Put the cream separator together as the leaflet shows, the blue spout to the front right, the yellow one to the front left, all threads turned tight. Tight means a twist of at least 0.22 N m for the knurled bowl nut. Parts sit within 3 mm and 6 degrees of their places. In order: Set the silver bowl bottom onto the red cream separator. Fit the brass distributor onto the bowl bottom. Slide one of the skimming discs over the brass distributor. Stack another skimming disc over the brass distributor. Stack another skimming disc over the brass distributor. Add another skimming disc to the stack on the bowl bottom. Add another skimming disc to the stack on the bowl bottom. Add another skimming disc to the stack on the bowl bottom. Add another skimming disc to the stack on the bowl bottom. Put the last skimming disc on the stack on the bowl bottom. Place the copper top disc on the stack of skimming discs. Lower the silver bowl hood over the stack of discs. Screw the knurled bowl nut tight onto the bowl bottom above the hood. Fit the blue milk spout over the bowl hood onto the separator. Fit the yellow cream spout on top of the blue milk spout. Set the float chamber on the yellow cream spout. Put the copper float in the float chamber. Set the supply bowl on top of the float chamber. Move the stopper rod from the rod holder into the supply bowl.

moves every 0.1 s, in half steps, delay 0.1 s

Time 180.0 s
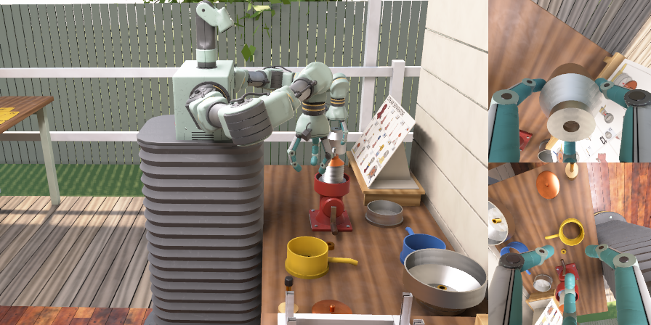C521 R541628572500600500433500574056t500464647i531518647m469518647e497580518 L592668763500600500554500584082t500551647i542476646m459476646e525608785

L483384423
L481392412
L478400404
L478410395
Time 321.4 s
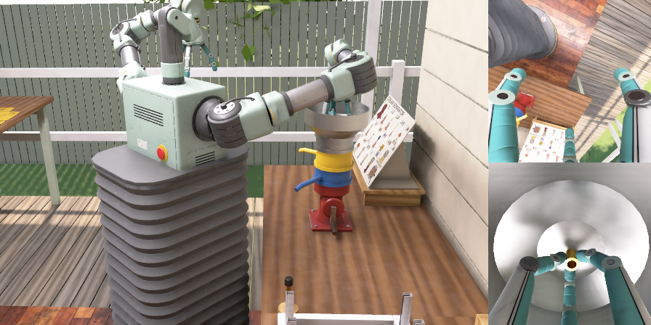C521 R571625655500600500505500400018t500485646i517510646m486509646e571568583 L449588715500600500423500564142t500582647i570460647m429459647e386559723

Rt500498500i502501500m498502500
Rt500497500i503502500m497502500
R500498496t500490500i507504500m493504500
R500482496t500486500i511506500m490506500
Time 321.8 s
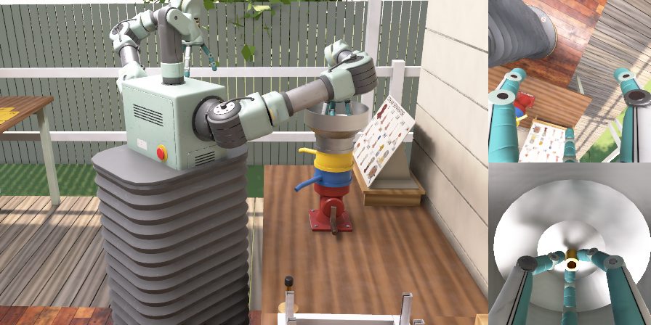C521 R571625655500600500505500400026t500481646i520512646m483511646e571568584 L449588715500600500423500564142t500582647i570460647m429459647e386559723

R499458497i507504500m491505500
R499426497
R497396497
R497376497
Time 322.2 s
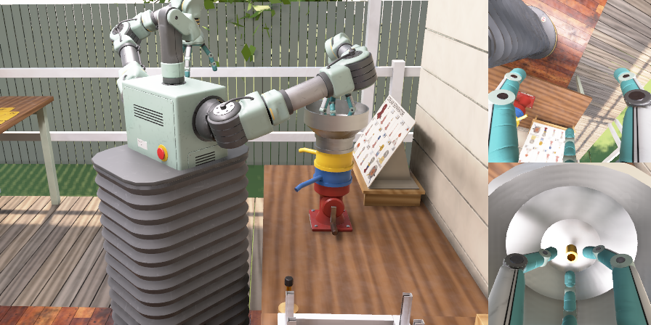C521 R571616654500600500505500400046t500470646i527516646m474516646e569562584 L449588715500600500423500564142t500582647i570460647m429459647e386559723

R497368497
R499380497
R499400497
R499432497
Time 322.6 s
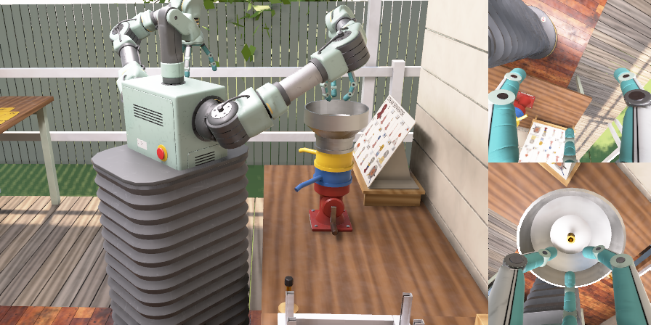C521 R571595655500600500505500400046t500469646i527516646m474516646e562550585 L449588715500600500423500564142t500582647i570460647m429459647e386559723

R500462496
hold
hold
hold
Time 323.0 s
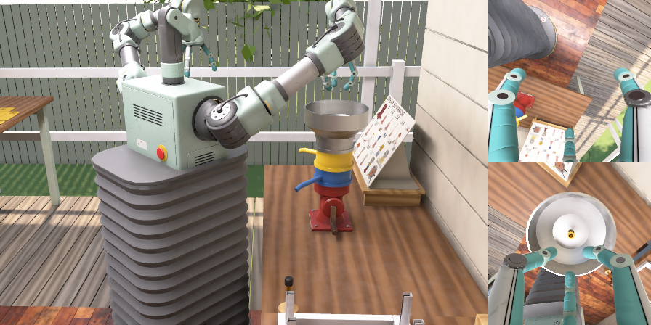C521 R571591654500600500505500400046t500469646i527516646m474516646e560547586 L449588715500600500423500564142t500582647i570460647m429459647e386559723

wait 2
B501502498
B502508491
B505516481
B508526471
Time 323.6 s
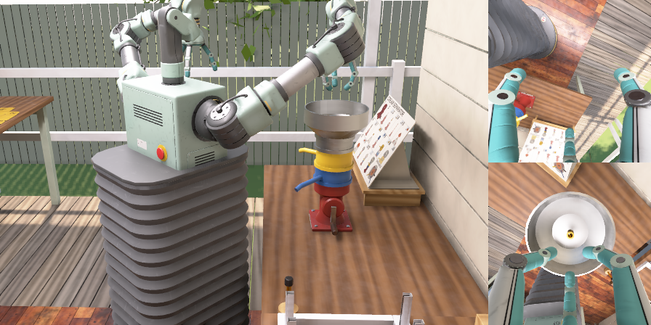C521 R571591653500600500504500400046t500469646i527516646m474516646e559547586 L450588716500600501424499565142t500582647i570460647m429459647e388559728

B512534462
B515542453
B518548445
B520554438
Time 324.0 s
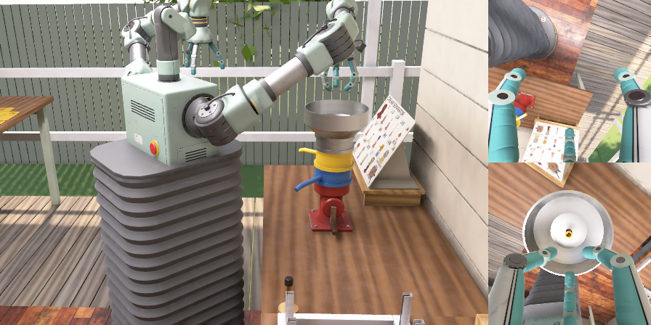C521 R571591653500600500492500400046t500469646i527516646m474516646e550547587 L458588729500600500432500574142t500582647i570460647m429459647e399560750

B522558433
B523561429
B524563427
B524565425
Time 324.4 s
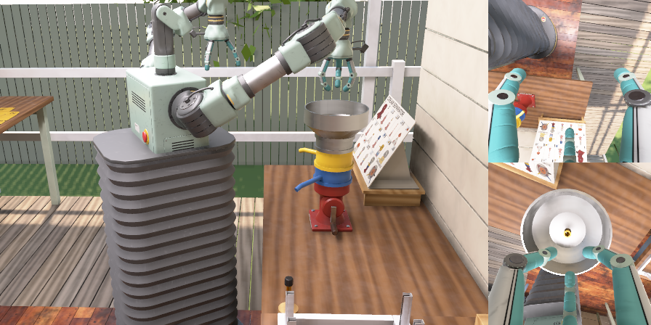C521 R570591651500600500473500404046t500469646i527516646m474516646e537547591 L475588748500600500448500585142t500582647i570460647m429459647e422559780

B524565426
B524563427
B523559431
B521555436
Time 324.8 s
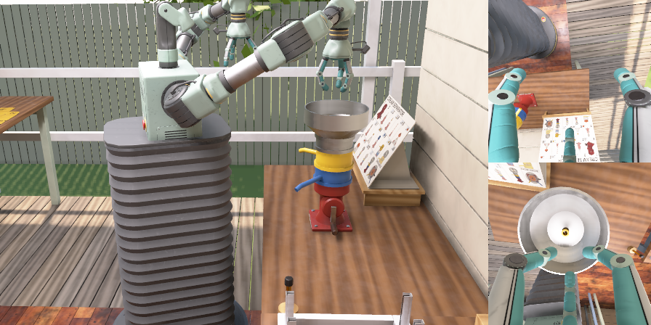C521 R569591650500600500453500412046t500469646i527516646m474516646e524547597 L496588765500600500467500595142t500582647i570460647m429459647e451559807

B519551442
B516545448
B513538456
B510530466
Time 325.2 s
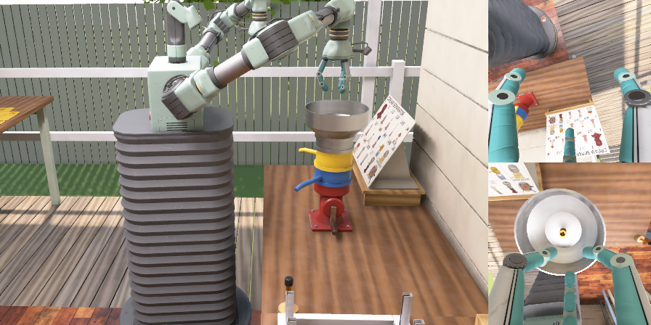C521 R569591649500600500439500421046t500469646i527516646m474516646e515547603 L516588774500600500483500599142t500582647i570460647m429459647e476559822

B507521476
B504512486
hold
hold
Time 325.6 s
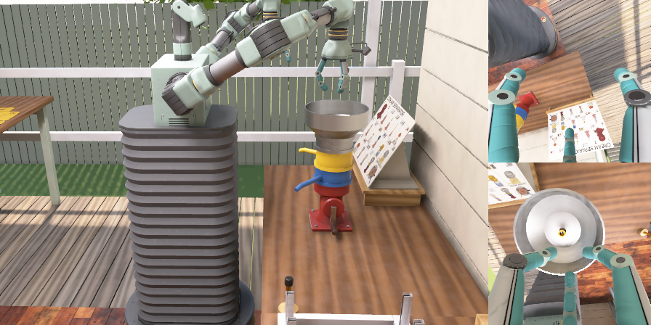C521 R569591648500600500434500425046t500469646i527516646m474516646e513547605 L523588777500600500489500599142t500582647i570460647m429459647e484559826

hold
hold
hold
hold
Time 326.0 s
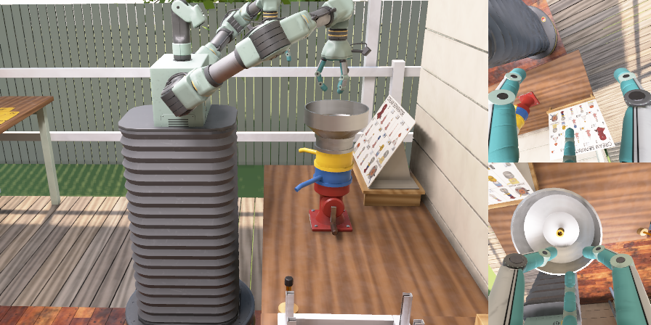C521 R568591647500600500434500425046t500469646i527516646m474516646e513547606 L523588776500600500489500599142t500582647i570460647m429459647e484559826

hold
hold
hold
R490492483500504500500t500501500i499499500m500499500
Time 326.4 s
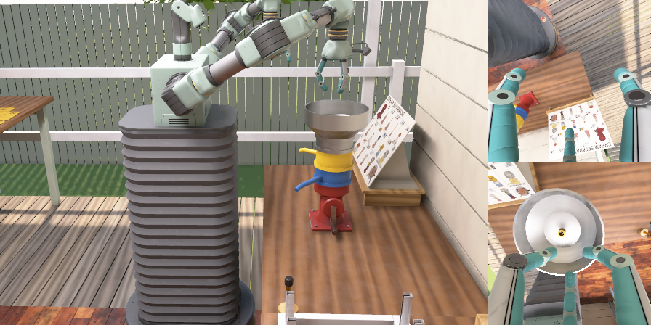C521 R569591648500600500434500425046t500469646i527516646m474516646e513547606 L523588776500600500489500599142t500582647i570460647m429459647e484559826

R484486465500506500500t500503500i495497499m504497499
R474484433500512500500t500499500i499500500m500499500
R465488404500518500500t500505499i493496498m507496498
R455494381500522500500t500499501i501501501m499501501
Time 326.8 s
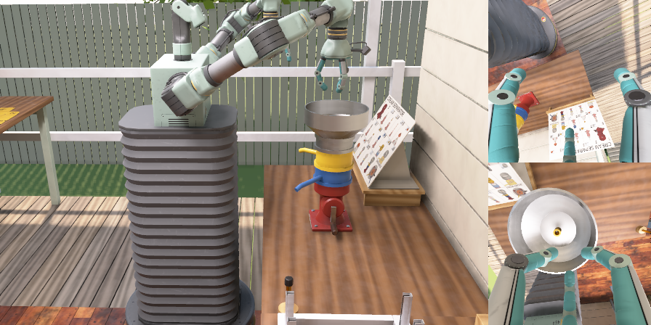C521 R566589641500600500431500427042t500470646i525514646m475514646e509547599 L523588776500600500489500599142t500582647i570460647m429459647e484559826

R451500370500524500500
R450504368500526500500
R450506368500526500500t500499500i502501500
R451508370500526500500
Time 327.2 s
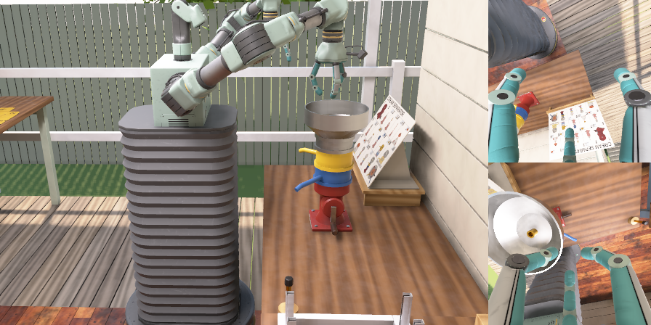C521 R558589620500600500421500438043t500470647i525515647m475515647e497549584 L523588776500600500489500599142t500582647i570460647m429459647e484559826

R451512370500524500500
R452516373500524500500
R450520372499524502500
R452522373500526500500
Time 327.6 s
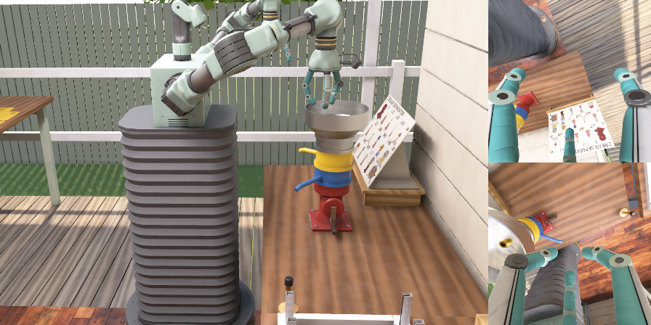C521 R551592598501600501413501450044t500470647i526515647m475515647e485553572 L523588776500600500489500599142t500582647i570460647m429459647e484559826

R452528373500526500500
R454534374498526499500
R453538376497524501500
R454544378497524501500
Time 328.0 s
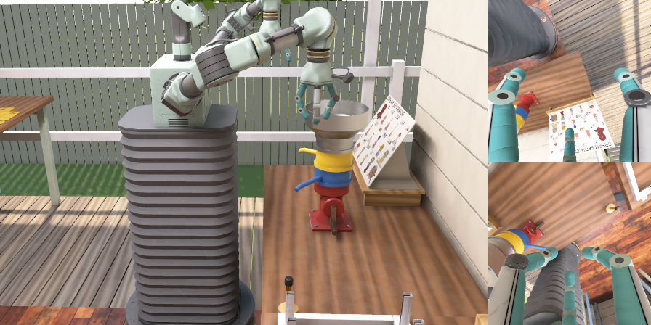C521 R543597576501600501407501464044t500470647i526515647m475515647e475560563 L523588776500600500489500599142t500582647i570460647m429459647e484559826

R454550383499524502500
R455558385500524500500e465562465
R458564389500526500500
R459574393498526499500
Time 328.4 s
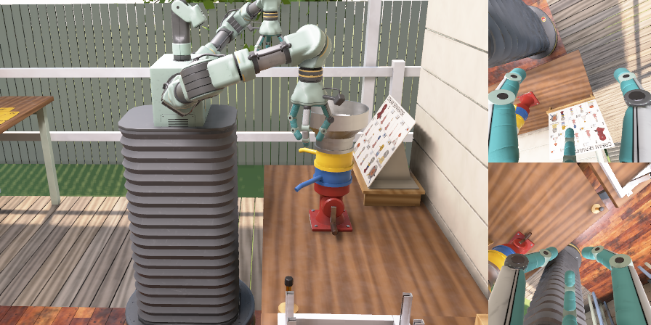C521 R535606556500600501403500478044t500470647i526515647m475515647e467570557 L523588776500600500489500599142t500582647i570460647m429459647e484560826

R461580398497526501500
R464590406497524501500
R465596413500524500500
R468604423500524500500
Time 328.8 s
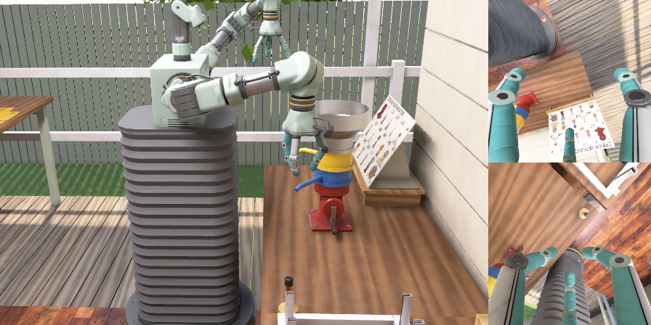C521 R529621538500600500400500493044t500470647i526515647m475515647e462580553 L523588776500600500489500599142t500582647i570460647m429459647e484559826

R471610431500526500500
R476616440498526499500
R480622450498526499500
R484626461498524499500
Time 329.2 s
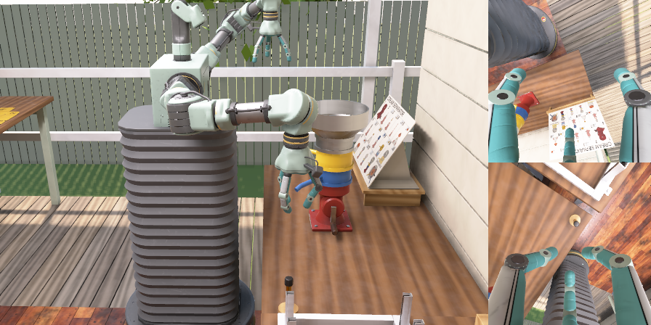C521 R525640526500600501400500508044t500470647i526515647m475515647e459588552 L523588776500600500489500599142t500582647i570460647m429459647e484559826

R487628470498524499500
R490628478499524497500
R492624488499524497500
R494606493499518497500
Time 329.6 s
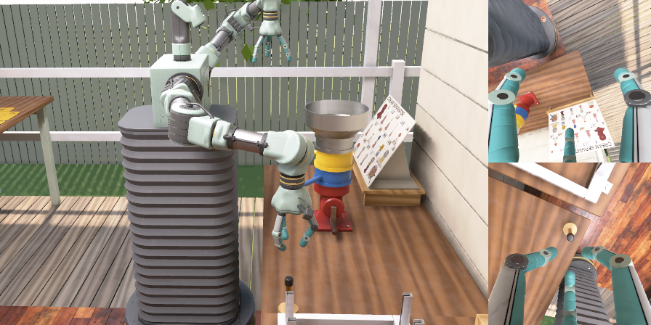C521 R523663521500600500402500522044t500470647i526515647m475515647e461593552 L523588776500600500489500599142t500582647i570460647m429459647e484559826

R496582498498512499500
R497546501
hold
hold
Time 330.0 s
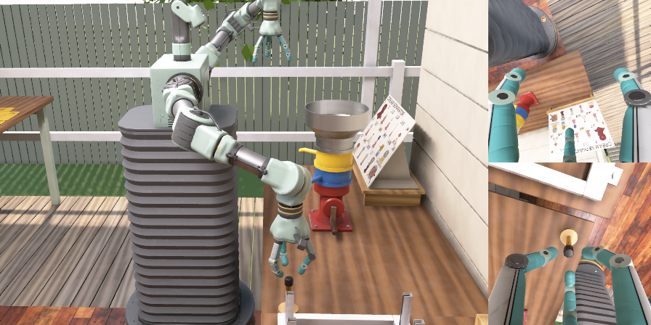C521 R523677520500600500404500529044t500470647i526515647m475515647e463596552 L523588776500600500489500599142t500582647i570460647m429459647e484559826

R497496501
hold
hold
hold
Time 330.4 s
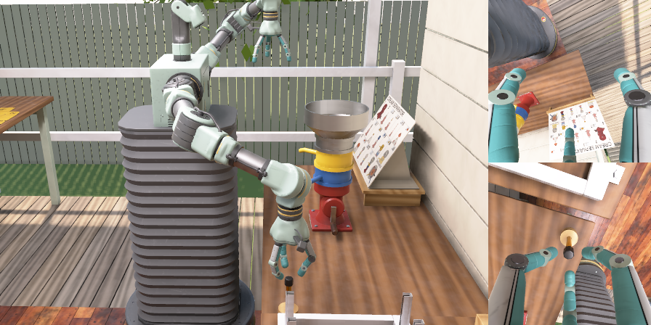C521 R523677520500600500404500529044t500470647i526515647m475515647e463596552 L523588776500600500489500599142t500582647i570460647m429459647e484559826

hold
hold
R498496504
R499494506
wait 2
R498496504
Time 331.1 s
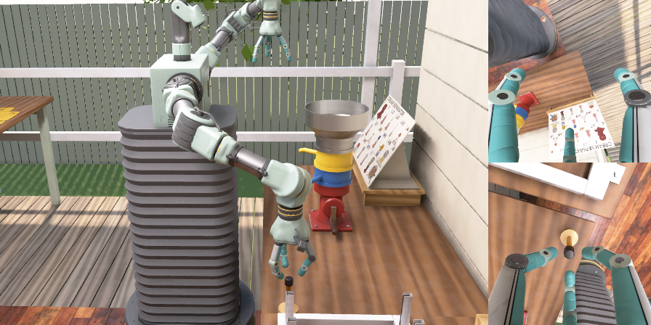C521 R523677520500600500404500529044t500470647i526515647m475515647e463596552 L523588776500600500489500599142t500582647i570460647m429459647e484559826

hold
hold
R498514504t500503500i498499500m502498500
R498532506t500505500i496497500m504497500
R498544506t500505500m505497500
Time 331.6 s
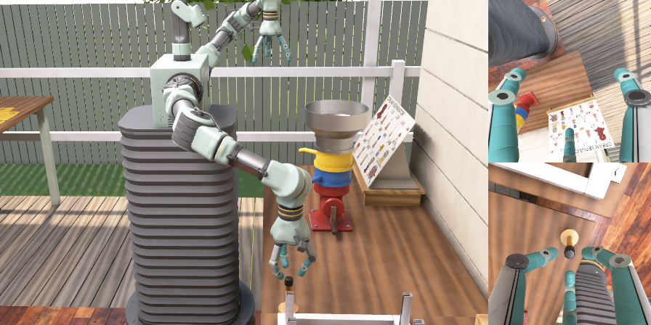C521 R523679521500600500404500529040t500473647i525514647m476514647e464596552 L523588776500600500489500599142t500582647i570460647m429459647e484559826

R498542504t500505500i496497500m505497500
R499528502t500505500i496498500m505497500
Rt500505500i496498500m505497500
Rt500505500i496498500m505497500
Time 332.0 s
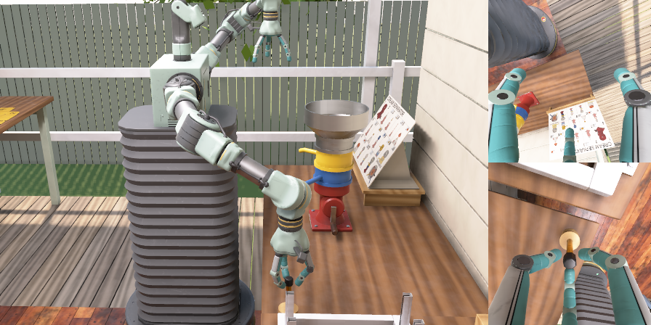C521 R523685521500600500404500529028t500479647i520511647m482510647e466598553 L523588776500600500489500599142t500582647i570460647m429459647e484559826

Rt500505500i496498500m505497500
Rt500505500i496498500m505497500
Rt500505500i496498500m505497500
Rt500501499i499500499m502499499
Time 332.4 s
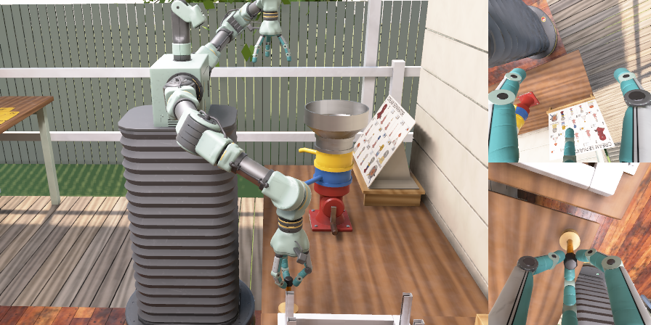C521 R523685521500600500404500529018t500484647i517510647m486508648e466598553 L523588776500600500489500599142t500582647i570460647m429459647e484559826

Rt500505497i493496496m507496495
Rt500510495i487492493m513492492
Rt500514494i483490491m517490490
Rt500513494
Rm516491491
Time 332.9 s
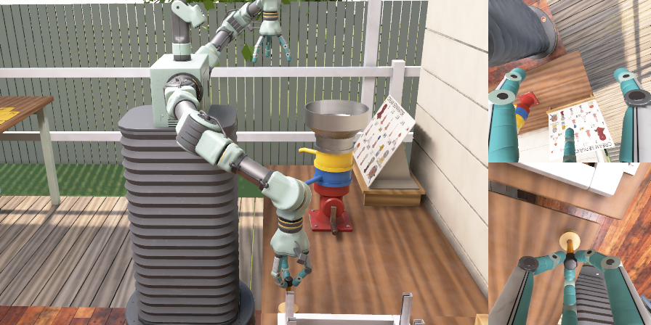C521 R523685521500600500404500529016t500485646i515509646m487507646e466598553 L523588776500600500489500599142t500582647i570460647m429459647e484559826

R497484501
R497466501
R499438502
R498408504
R498380506
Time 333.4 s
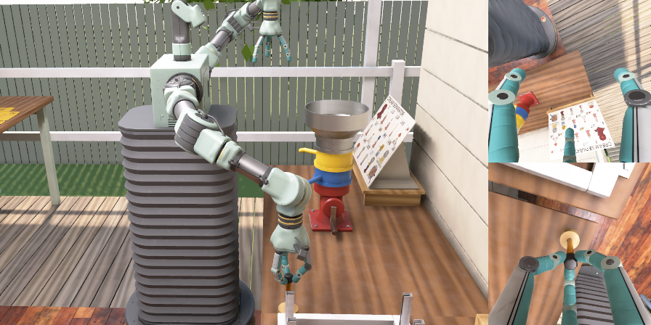C521 R523680521500600500404500529016t500485646i515509646m487507646e463596552 L523588776500600500489500599142t500582647i570460647m429459647e484559826

R499366508502502501500
R501360513
R505358519
R508360527
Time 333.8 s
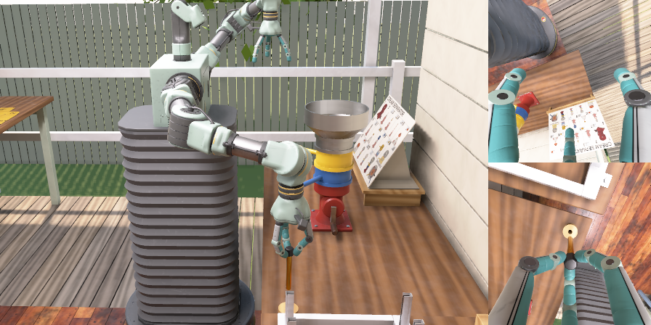C521 R523658522500600500404500529016t500485646i515509646m487507646e459592551 L523588776500600500489500599142t500582647i570460647m429459647e484559826

R509362534
R512364542
R514366549
R517370557
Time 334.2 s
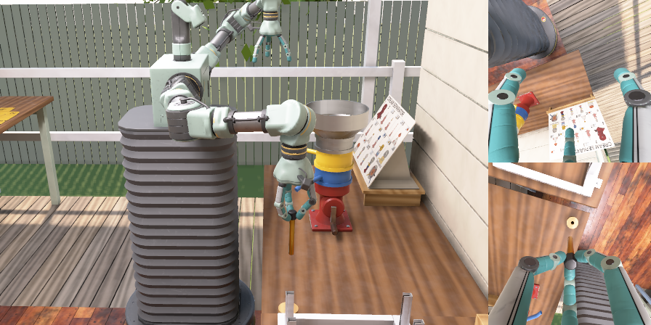C521 R526635527500600500404500529016t500485646i515509646m487507646e460586552 L523588776500600500489500599142t500582647i570460647m429459647e484559826

R519376567
R524382576
R526388583
R529394591
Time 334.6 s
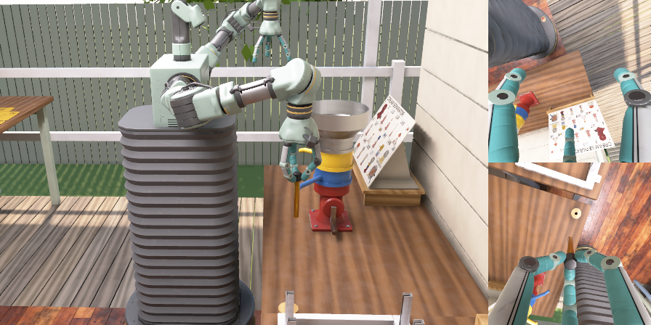C521 R529615538500600500404500530016t500485646i515509646m487507646e465577555 L523588776500600500489500599142t500582647i570460647m429459647e484559826

R531400596
R534408604
R536416609e544430539
R536424613e543432542
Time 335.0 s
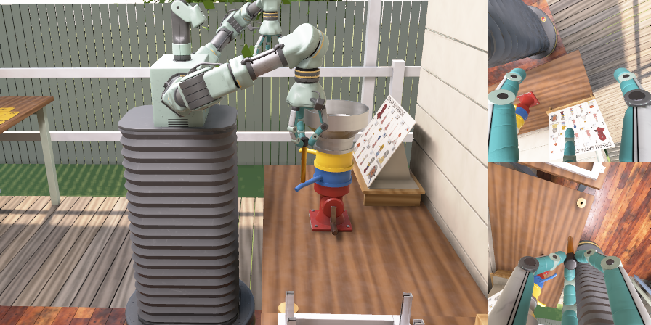C521 R535598555500600500404500530016t500485646i515509646m487507646e472566560 L523588776500600500489500599142t500582647i570460647m429459647e484559826

R537430616
R539438619
R541444624
R542452625e559454556
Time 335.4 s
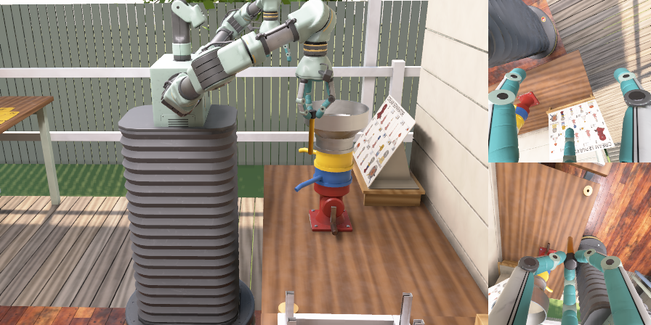C521 R542587574500600500404500530016t500485646i515509646m487507646e480556567 L523588776500600500489500599142t500582647i570460647m429459647e484559826

R542458627
R542462627
R543466629
R543472629
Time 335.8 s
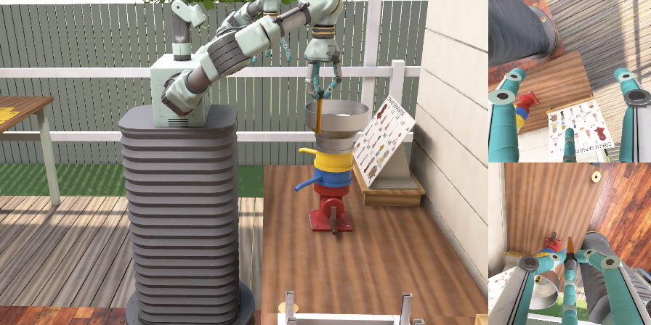C521 R550580595500600500404500530016t500485646i515509646m487507646e490549577 L523588776500600500489500599142t500582647i570460647m429459647e484559826

R545476630 L497498501
R543480629
R543484629
R543488629
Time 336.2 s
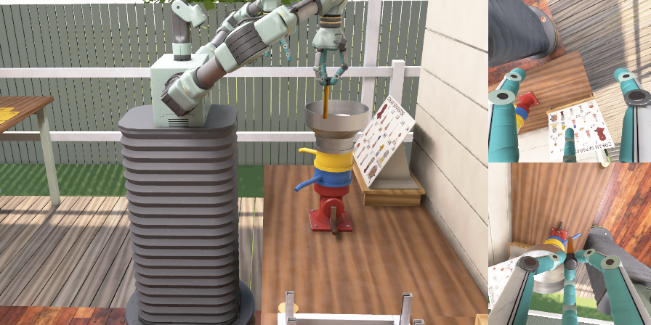C521 R558577618500600500404500530016t500485646i515509646m487507646e501546591 L523588776500600500489500599142t500582647i570460647m429459647e484559826

R543490629
R544494627
R544500627
R537510612
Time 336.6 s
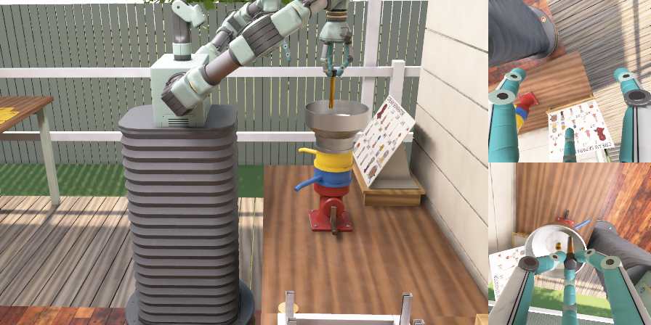C521 R566576640499600500404499530016t500485646i515509646m487507646e512544608 L523588776500600500489500599142t500582647i570460647m429459647e484559826

R526524583
R515526548
R505518519
hold
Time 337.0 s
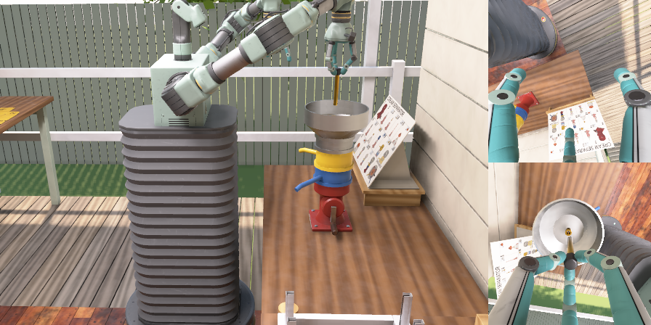C521 R571579654499600500404499530016t500485646i515509646m487507646e517546616 L523588777500600500489500599142t500582647i570460647m429459647e484559826

hold
hold
R496498498m516492491
hold
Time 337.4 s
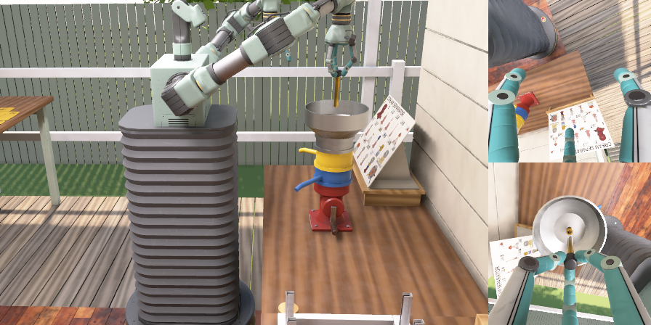C521 R571580654500600500404500530016t500485646i515509646m487507646e517546616 L523588776500600500489500599142t500582647i570460647m429459647e484559826

hold
hold
hold
hold
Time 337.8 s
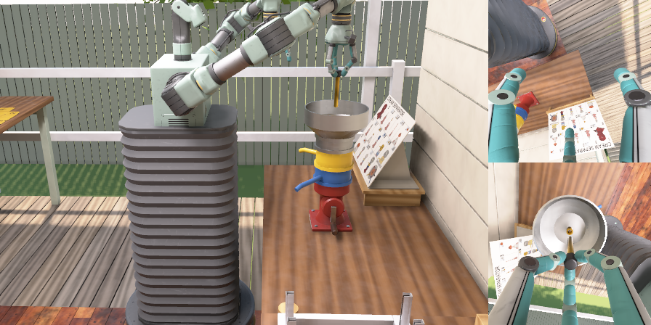C521 R571580654500600500404500530016t500485646i515509646m487507646e517547616 L523588776500600500489500599142t500582647i570460647m429459647e484559826

R495498496
R494500493
hold
hold
hold
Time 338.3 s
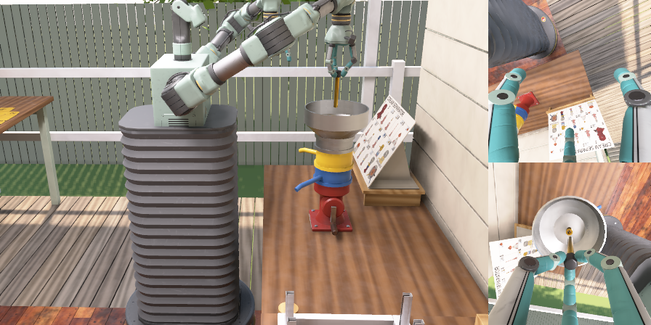C521 R571580654500600500404500529016t500485646i515509646m487507646e517547615 L523588776500600500489500599142t500582647i570460647m429459647e484559826

hold
R497518497
R498540495e517538481
R498556495
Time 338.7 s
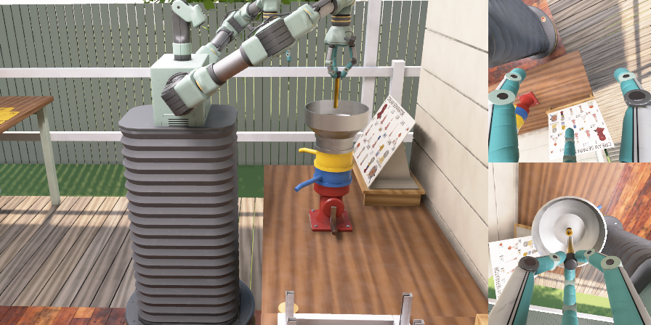C521 R571583654500600500404500530016t500485646i515509646m487507646e518549614 L523588776500600500489500599142t500582647i570460647m429459647e484559826

R501556494
R500548496
R496538498
R496522500
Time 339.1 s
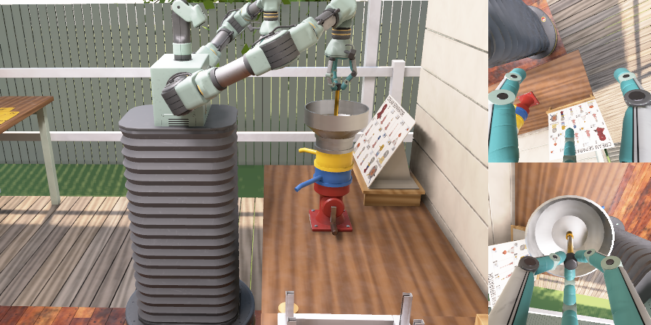C521 R572592653500600500404500530016t500485646i515509646m487507646e520556610 L523588776500600500489500599142t500582647i570460647m429459647e484559826

hold
R496500498
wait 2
R496498498
R498502499
R497506501
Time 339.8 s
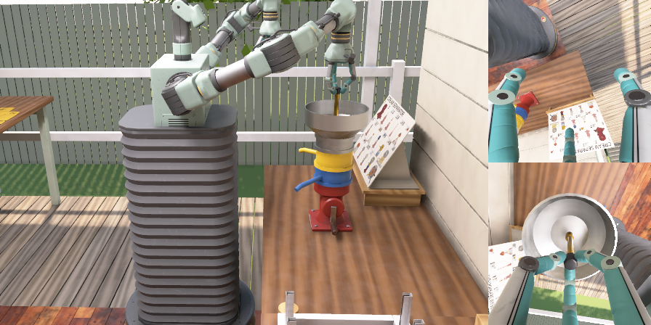C521 R571594653500600500404500530016t500485646i515509646m487507646e521557609 L523588776500600500489500599142t500582647i570460647m429459647e484559826

R497508501
R498510499
R496510498
R497512497
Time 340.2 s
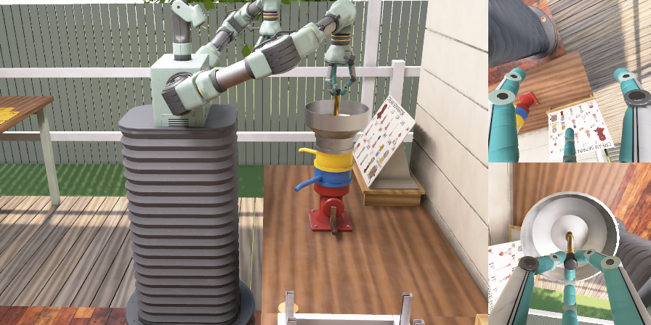C521 R572596654500600500404500530016t500485646i515509646m487507646e521558609 L523588776500600500489500599142t500582647i570460647m429459647e484559826

R496512498
R496514498
R496512498t500513493m515492492
R496512498
